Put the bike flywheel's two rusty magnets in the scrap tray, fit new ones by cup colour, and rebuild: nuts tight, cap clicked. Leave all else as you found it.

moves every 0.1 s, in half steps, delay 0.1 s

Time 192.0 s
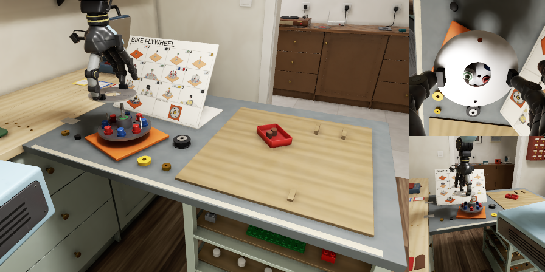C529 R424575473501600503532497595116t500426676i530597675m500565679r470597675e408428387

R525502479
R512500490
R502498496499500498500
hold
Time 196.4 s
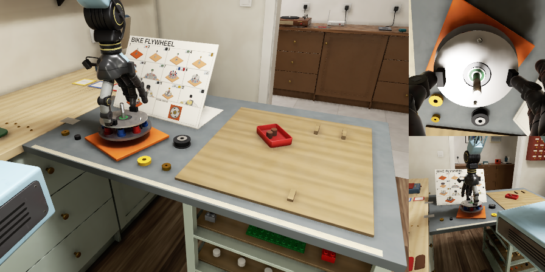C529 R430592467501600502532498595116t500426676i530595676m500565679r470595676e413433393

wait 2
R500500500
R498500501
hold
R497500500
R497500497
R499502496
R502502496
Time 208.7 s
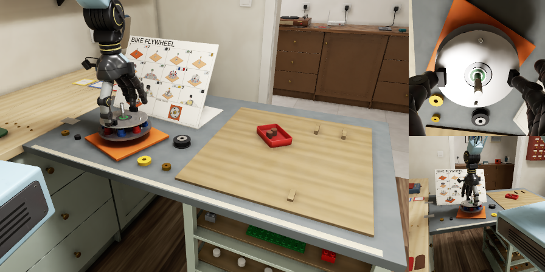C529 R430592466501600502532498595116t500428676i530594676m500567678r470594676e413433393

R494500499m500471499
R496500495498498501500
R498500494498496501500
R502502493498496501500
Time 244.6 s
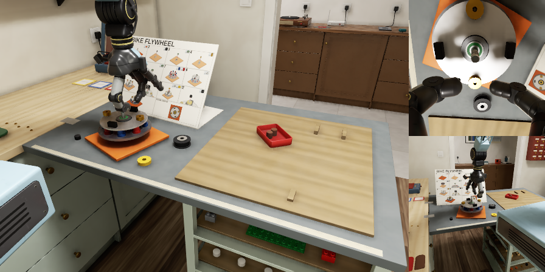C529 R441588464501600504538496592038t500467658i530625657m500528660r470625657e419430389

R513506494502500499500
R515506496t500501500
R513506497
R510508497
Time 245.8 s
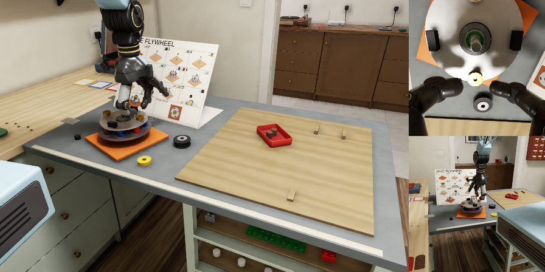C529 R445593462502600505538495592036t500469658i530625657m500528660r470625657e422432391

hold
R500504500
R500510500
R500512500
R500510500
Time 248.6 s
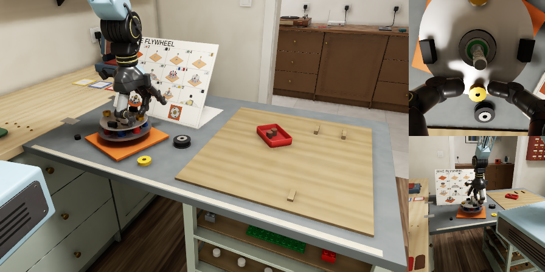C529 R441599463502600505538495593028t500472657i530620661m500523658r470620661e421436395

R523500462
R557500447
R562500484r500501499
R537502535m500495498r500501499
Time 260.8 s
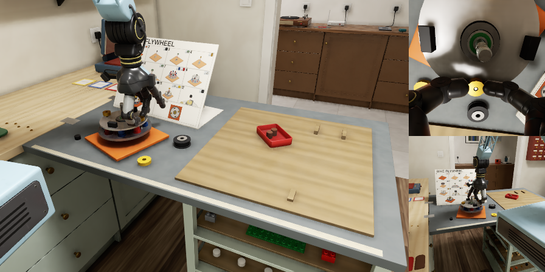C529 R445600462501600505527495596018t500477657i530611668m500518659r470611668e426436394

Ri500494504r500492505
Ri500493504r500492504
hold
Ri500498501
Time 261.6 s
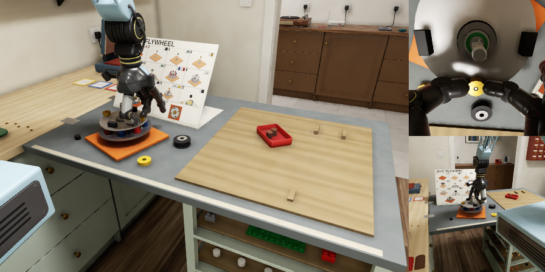C529 R445600462502600505536495593017t500477657i530600675m500518659r470596676e425436395

R500498500500530500500
R500498500500530500500
R500498500500530500500
R500498500500532500500
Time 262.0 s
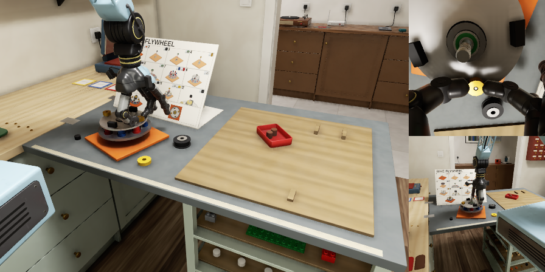C529 R445600462503600504556495583017t500477657i530600675m500518659r470596676e421436396

R500498500500532500500
R501498502500530500500
R501498502500526500500
R501498502500520500500
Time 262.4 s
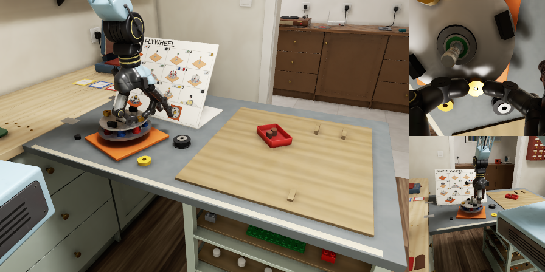C529 R445600462503600504573495568017t500477657i530600675m500518659r470596676e417437397

R501498502500514500500
R500500500500500500500
hold
hold
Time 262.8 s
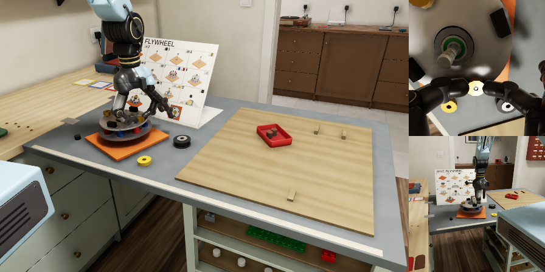C529 R445600462503600504576495565018t500477657i530600675m500518659r470596676e416437397

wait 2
Rt500515493i500499500m500477487r500499500
Rt500507497m500488495
Rt500499500i500501500m500499500r500501500
R501500502500500500500i500501500m500500499r500501500
Rm500501500
Rt500500499
Rt500499500m500501500
Rt500495500i500503498m500506500r500503498
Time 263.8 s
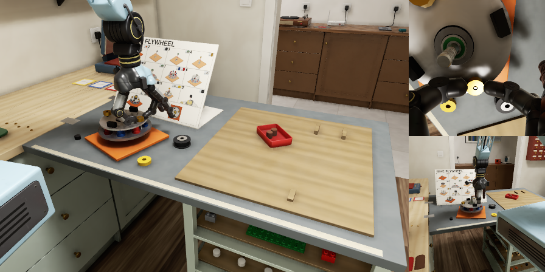C529 R445600462503600504576495565022t500474657i530600675m500520660r470596676e416437397

Rt500493501i500513492m500510500r500515491
Rt500492501i500514491m500508500r500517490
Rt500496501i500515490m500504500r500519488
Ri500513490r500516489
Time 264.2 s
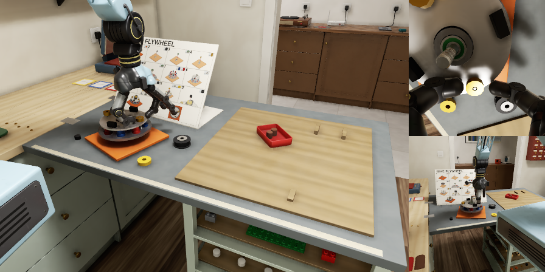C529 R445600462503600504576495565036t500468658i530611668m500528660r470610668e416437397

Ri500511491r500512491
R499502498r500507494
R499504498i500504496r500503497
Ri500502498
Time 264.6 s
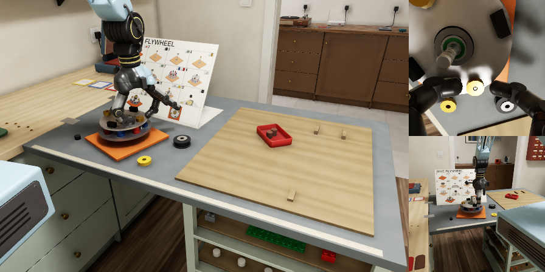C529 R445600462503600504576495565037t500468658i530623658m500528660r470623659e416437397

Rt500500501r500504496
hold
Rr500505496
R500492500r500505496
R500476500r500503497
R496456501500496500500r500500499
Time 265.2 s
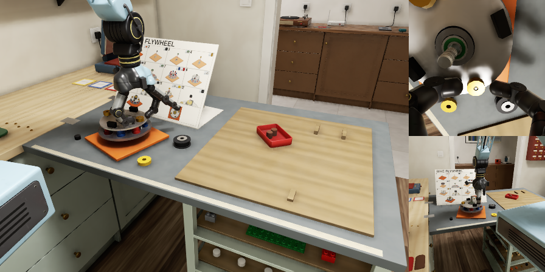C529 R445600462503600504576495565037t500468658i530624657m500528660r470624657e416436397

R485438504500492500500t500501499r500501499
R460444515500482500500r500503497
R425466529499464498500r500503497
R399492538499454498500t500501500r500503497
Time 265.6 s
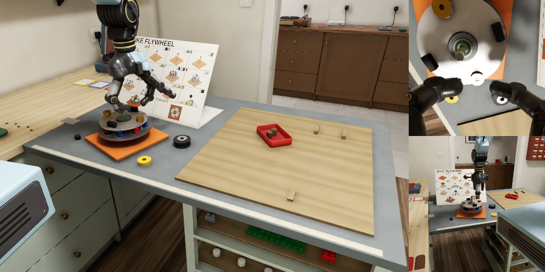C529 R441588463503600504571495570036t500469658i530624657m500528660r470622659e413431390

R393508540500450500500r500504497
R412520532500458500500
R446532519500474500500r500503497
R472530510500488500500
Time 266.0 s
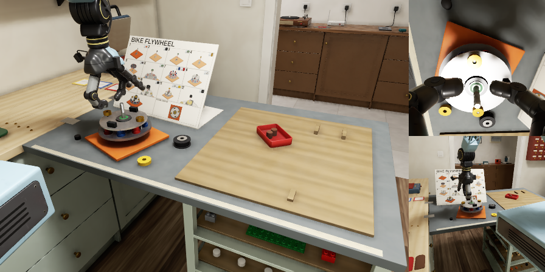C529 R420589471502600504543495590036t500469658i530624657m500528660r470624658e407432393

R491514505
R500502500501500502500
hold
R502500499
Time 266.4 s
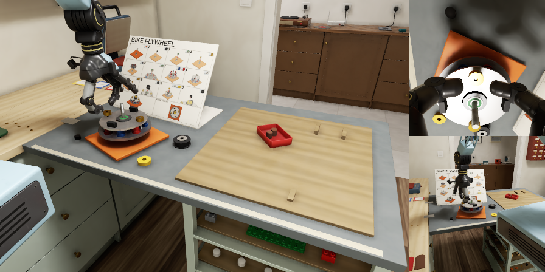C529 R416593473502600505538495592036t500469658i530624657m500528660r470625656e406435396

hold
R500500500
R498502501
R498506501
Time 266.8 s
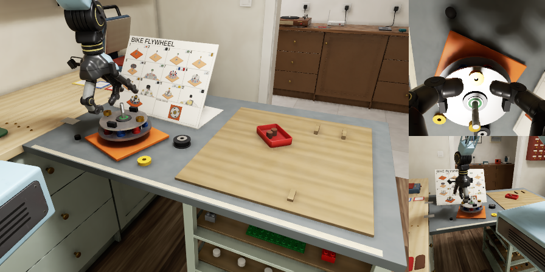C529 R416593472502600505538495592036t500469658i530624657m500528660r470625656e406435395

R498508501500498500500
R501510502
R501510502
R500510500
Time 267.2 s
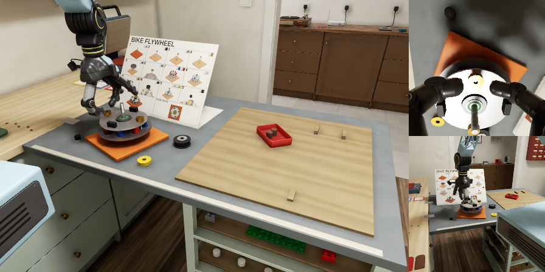C529 R416595473502600505537495593036t500469658i530624657m500528660r470625656e406436397

R499510498
R499510498
R500510500
R500510500
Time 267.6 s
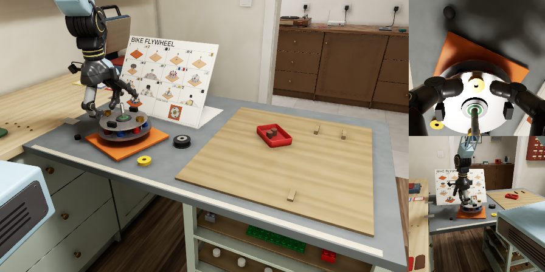C529 R416597473502600505537495593036t500469658i530624657m500528660r470625656e406437398

R502510499
R502510499
R500510500
R500510500
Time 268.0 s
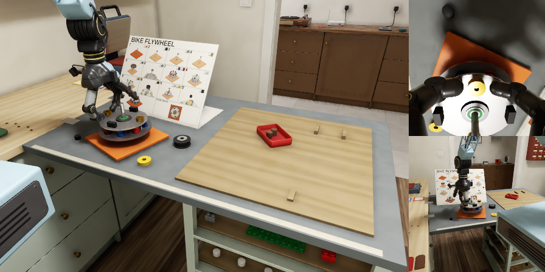C529 R416600473502600505537495593036t500469658i530624657m500528660r470625656e406438399

R500506500
R500498500
Rt500499501
hold
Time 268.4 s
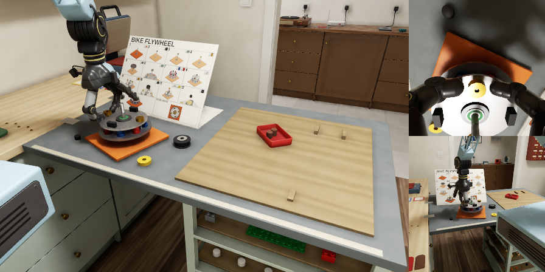C529 R416600473502600505537495593035t500470657i530624657m500528660r470625656e406439400

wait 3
R501498502t500500501
R501496504t500504499i500498502m500494498r500497503
R489496509t500509496i500494505m500486494r500493506
R475498511t500514494i500493506m500479490r500493506
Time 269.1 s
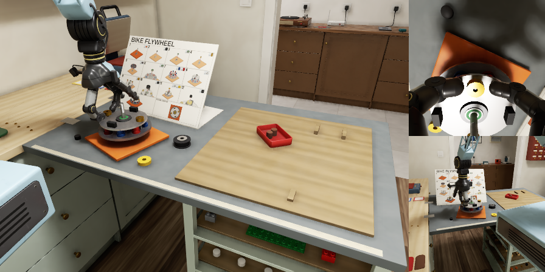C529 R416599473502600505538495593032t500471658i530624658m500526659r470624657e406439399

R471500503t500499501i500502498m500503502r500502498
R483500488
R520500462
R557500447
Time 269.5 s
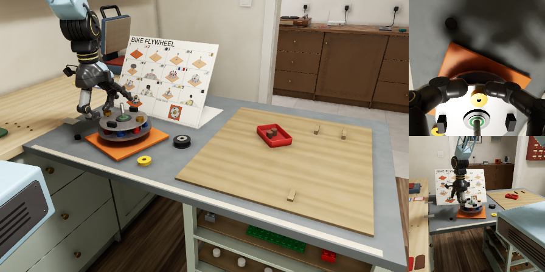C529 R411600473502600505537495593025t500474657i530623658m500523659r470623658e403438399

R561500483
R537502535
R484500571
R443502566
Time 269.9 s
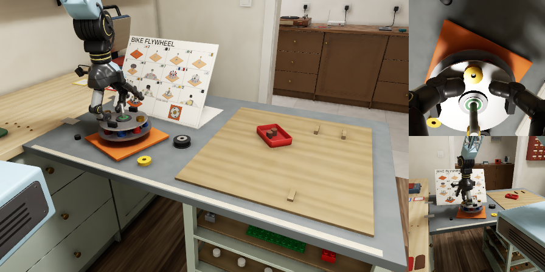C529 R421599473502600505538495593032t500471658i530624657m500527660r470625657e409438399

R439498520t500503499
R466500469t500507498
R519500429t500503499
R557498431
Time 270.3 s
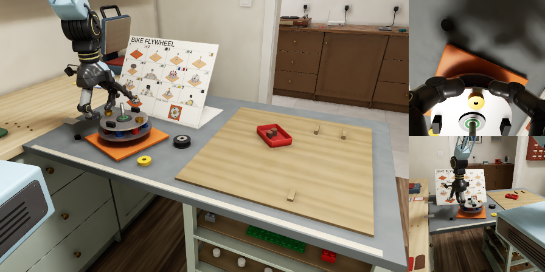C529 R412600473502600505537495593032t500472658i530624657m500526660r470625657e403439400

R558500483
R535500536m500494498
R484500571
R443502566m500499500
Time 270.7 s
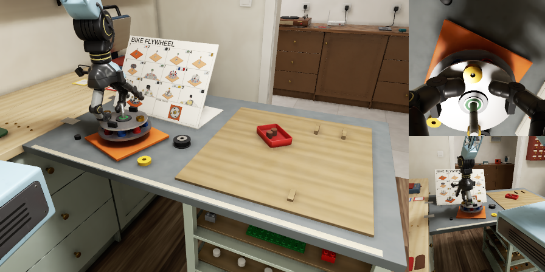C529 R421599473502600505538495593031t500471658i530624657m500526660r470625657e409438399

R437498521
R466498469t500507498
R519500429t500503499
R556498433t500501500
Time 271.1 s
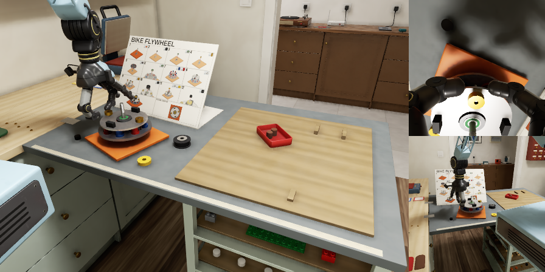C529 R412600473502600505537495593031t500472658i530624657m500526660r470625657e403439400

R558500482
R535502536
R485500570
R443502566
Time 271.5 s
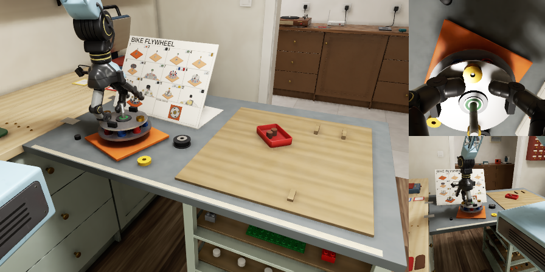C529 R421599473502600505538495593031t500472658i530624657m500526660r470625657e409438399

R437498521
R464498470t500507498
R518498431t500503499
R556498433
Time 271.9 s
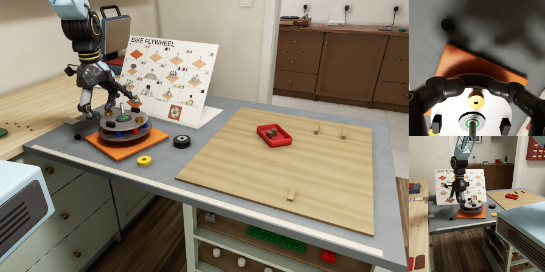C529 R412600473502600505537495593031t500472658i530624657m500526660r470625657e404439400

R558502483
R537502535
R485500570
R443500566
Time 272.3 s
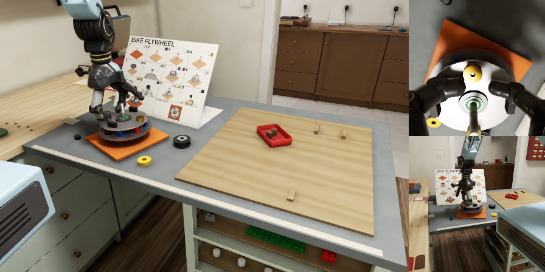C529 R421599473502600505538495593031t500472658i530624657m500526660r470625657e410438399

R435498523t500502500
R464500470t500507498
R519500429t500503499
R557496431
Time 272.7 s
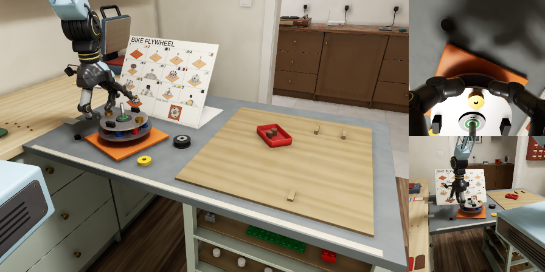C529 R412600473502600505537495593031t500472658i530624657m500526660r470625657e404439400

R558500483t500500499
R535502536t500499500
R484500571
R443500566
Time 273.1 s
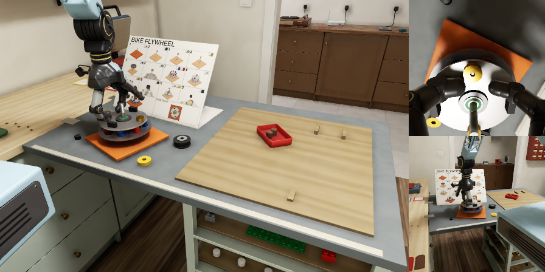C529 R421599473502600505538495593031t500472658i530624657m500526660r470625657e410438399

R434498521t500502500
R463500468t500507498
R519500429
R557498431t500502500
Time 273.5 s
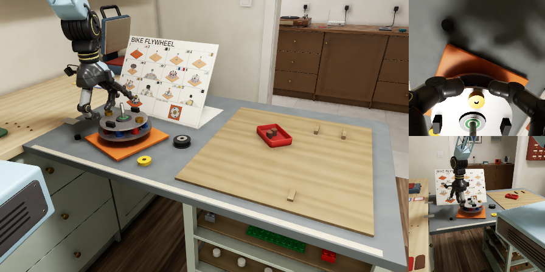C529 R412600473502600505537495593032t500471658i530624657m500526660r470625657e404439400

R560500484
R535502536m500494498
R484500571m500498499
R443500566
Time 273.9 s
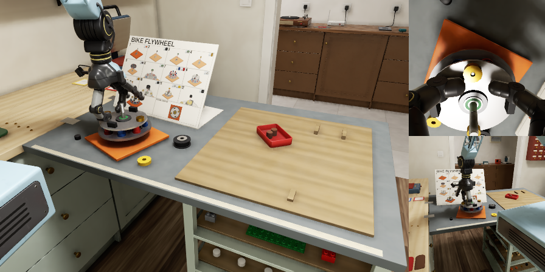C529 R421600473502600505538495593031t500472658i530624657m500526660r470625657e410438399

R437498521t500502499
R463500468t500507497
R518500431t500503498
R557496431t500501499
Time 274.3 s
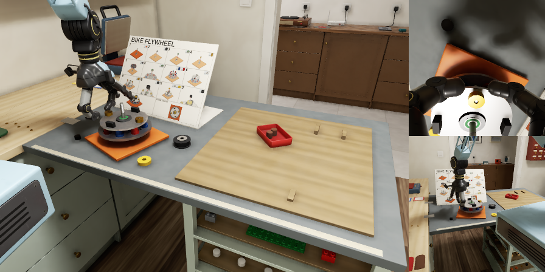C529 R411600473502600505537495593031t500472658i530624657m500526660r470625657e404439400

R561500483
R537502535
R484500571t500500501
R443500566
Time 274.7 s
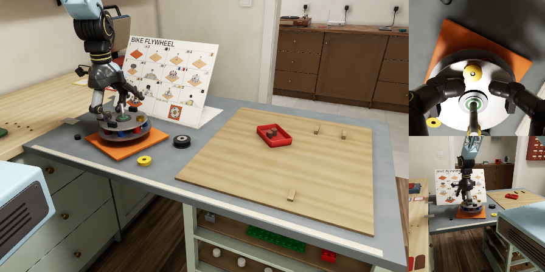C529 R421599473502600505538495593031t500472657i530625657m500526660r470625657e410438399

R437498521t500502500
R463500468t500507498
R518500431t500503499
R557498431
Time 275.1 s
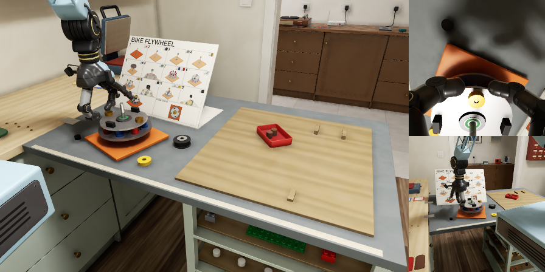C529 R411600473502600505537495593031t500471658i530624657m500526660r470625657e404439400

R560500484
R535502536
R485500570
R446502566
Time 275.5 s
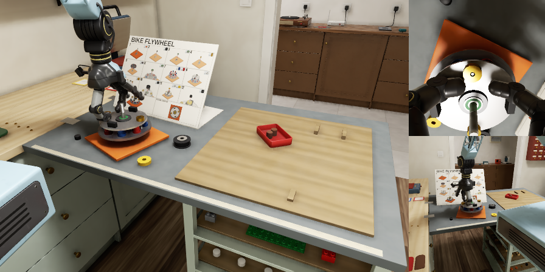C529 R421600473502600505538495593031t500472658i530625657m500526660r470625657e410438399

R444496526t500502499
R473498483t500507497
R509500464t500503499
R528498474t500501500
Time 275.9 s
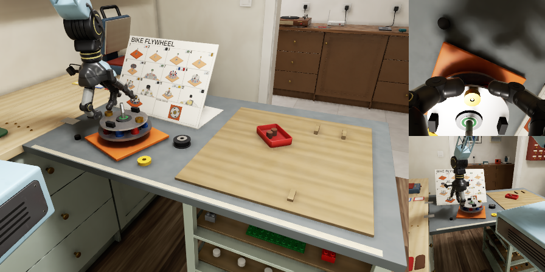C529 R413599475502600505537495593031t500472658i530624657m500526660r470625657e404440401

R521500491
hold
hold
hold
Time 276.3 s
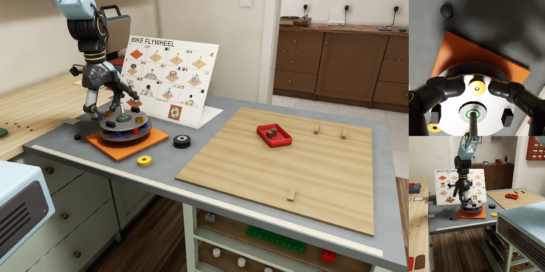C529 R416599473502600505537495593031t500472658i530624657m500526660r470625657e407438399

R487500506
R474500509
R470500502
R483500489
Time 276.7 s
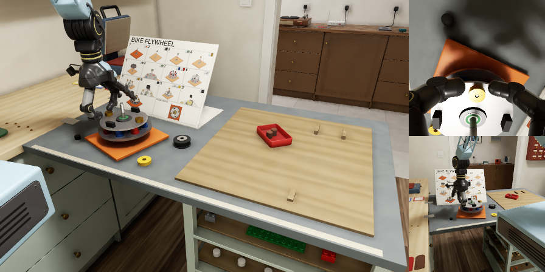C529 R412599475502600505537495593031t500472658i530624657m500526660r470625657e405439400

R523500462
R557500447
R563500481
R538502533
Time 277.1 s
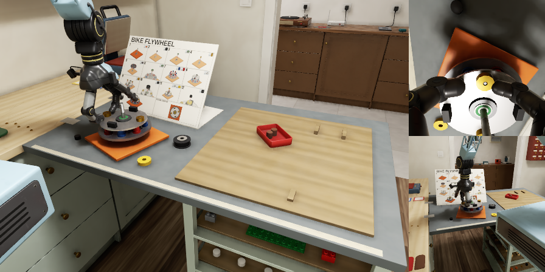C529 R418599467502600505537495593035t500472658i530624657m500530661r470625657e407436397

R484502571
R443502566
R437496521
R464498470t500506498
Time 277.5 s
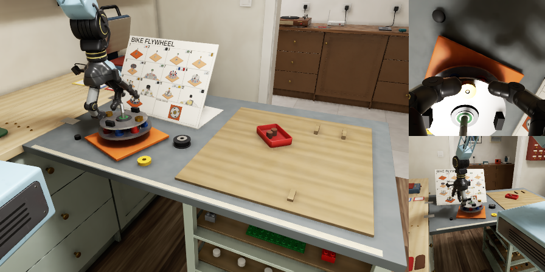C529 R414599479502600505537495593035t500468659i530625657m500526660r470625657e407441402

R518500431
R557498431
R561500480
R544504531m500492498
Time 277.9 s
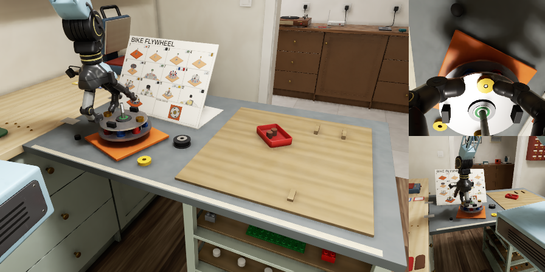C529 R418599468502600505537494593036t500472658i530624657m500531661r470625657e406436397

R485500570
R442502567m500499500
R444498526
R472498485
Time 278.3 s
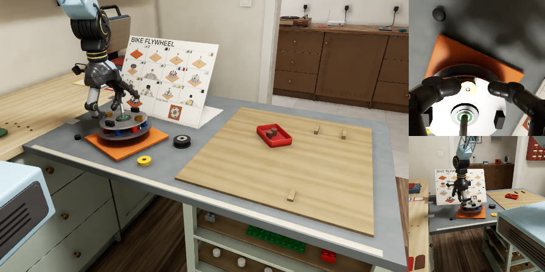C529 R414599479501600505537495593035t500467659i530625657m500525660r470625657e407441402

R507500465
R528498474501498502500
R521500491500486500500
R509500498500472500500
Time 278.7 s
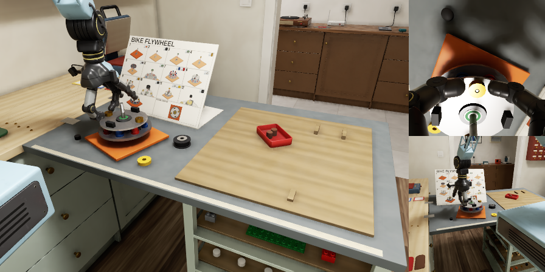C529 R416600473502600505536495593030t500472658i530624657m500525660r470625657e407439400

R499498498500466500500
R502500499500466500500
R500500500500466500500
R500500500500464500500
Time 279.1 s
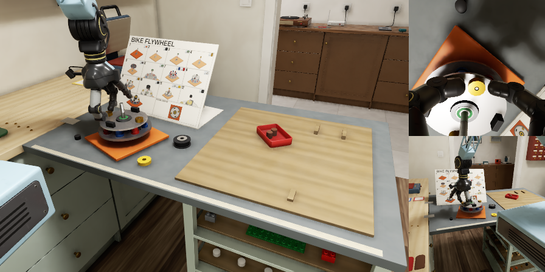C529 R416599473501600505511495599030t500472658i530624657m500525660r470625657e411438399

R500500500500464500500
R500500500500466500500
R500500500500466500500
R500500500501466502500
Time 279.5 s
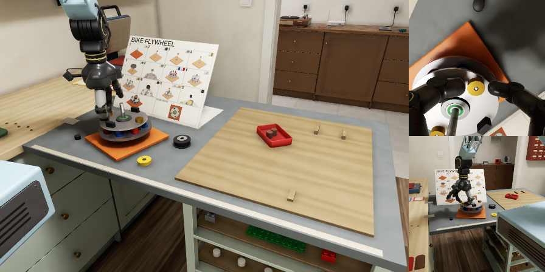C529 R416600473500600505484495599030t500472658i530624657m500525660r470625657e416438399

R500500500501464502500
R500498500500468500500
R500498500500480500500
hold
